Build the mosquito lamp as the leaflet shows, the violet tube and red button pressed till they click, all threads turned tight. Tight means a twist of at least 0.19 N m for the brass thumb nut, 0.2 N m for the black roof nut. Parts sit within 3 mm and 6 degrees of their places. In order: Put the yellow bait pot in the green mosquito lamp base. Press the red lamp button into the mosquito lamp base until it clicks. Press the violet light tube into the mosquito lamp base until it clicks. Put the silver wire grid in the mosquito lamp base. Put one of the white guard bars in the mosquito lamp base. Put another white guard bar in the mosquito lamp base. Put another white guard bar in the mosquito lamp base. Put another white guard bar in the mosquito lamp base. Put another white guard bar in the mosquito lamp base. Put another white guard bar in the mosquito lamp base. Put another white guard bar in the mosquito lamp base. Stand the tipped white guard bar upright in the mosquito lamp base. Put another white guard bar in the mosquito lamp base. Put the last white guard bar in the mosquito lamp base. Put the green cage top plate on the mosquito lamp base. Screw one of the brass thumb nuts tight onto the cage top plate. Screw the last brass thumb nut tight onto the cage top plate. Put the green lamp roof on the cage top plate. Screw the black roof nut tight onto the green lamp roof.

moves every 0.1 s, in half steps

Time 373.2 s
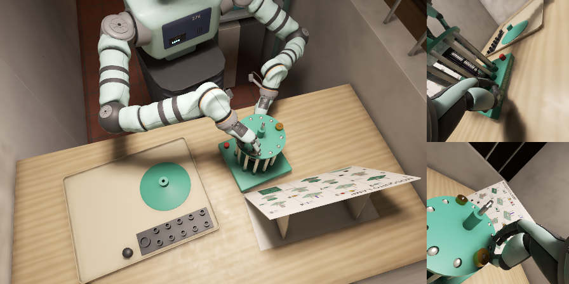C562 R526697354511599493581487443025t508524603i520561605m506562605e430678368 L543740402498600495529505596000t528434580i525408602m504466554e586717488

R507500534t500485502
R524500528t505489501 Li497518503
R535500515t508495501
R539500497t509501501 Li498517504
R529500479t506505500 Li498518504
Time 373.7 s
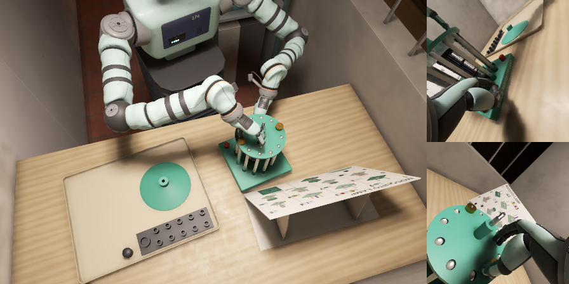C562 R531697359511599493581487443045t512504605i520561605m506562605e436677369 L543740402498600496529505596000t528434580i524408602m504466554e586717488

R510500465t503508500
R490500462t501507499 Li497518504
R471500468t497507500
R457500484t494504500
R453500506t492498500 Li497519505
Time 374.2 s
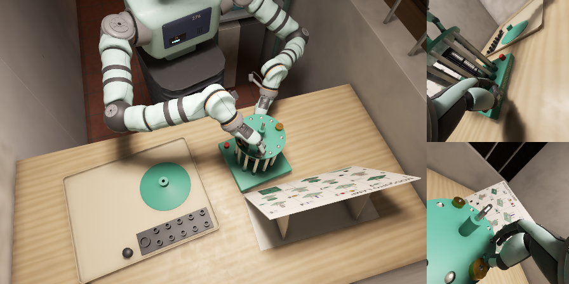C562 R529697352511599493581487443027t517522604i520561605m506562605e433678368 L543740402498600496529505596000t528434580i524407602m504466554e586717488

R462502516t493493500
R481500510t497490501
R495498502t499492501
Rt501498501
Rt502502500
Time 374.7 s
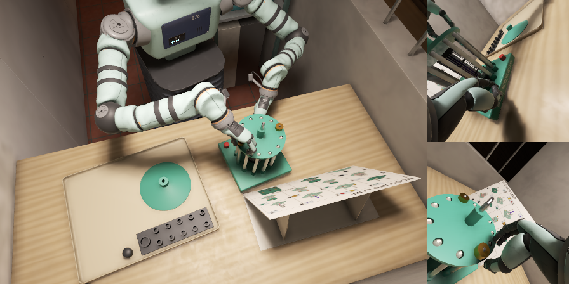C562 R524697354511599493581487443036t510513604i520561605m506562605e428678368 L543740402498600496529505596000t528434580i524408602m504466554e586717488

Rt502504500
Li498518504
hold
R501498503
R502498518498500499500
R506498532
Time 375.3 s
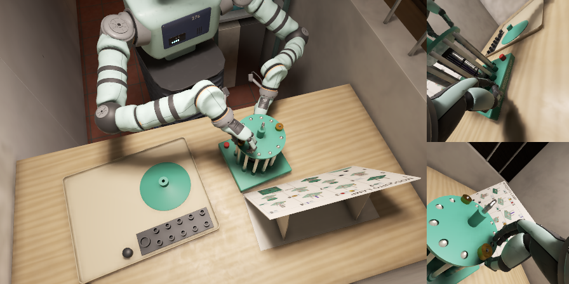C562 R524697356512599492581486443033t510516604i520561605m506562605e429678368 L543740402498600495529505596000t528434580i524408602m504466554e586717488

R516498531t502500500
R529498521t504501500
R537498505t505503500
R538500488t505506500 Li499517503
R524500470
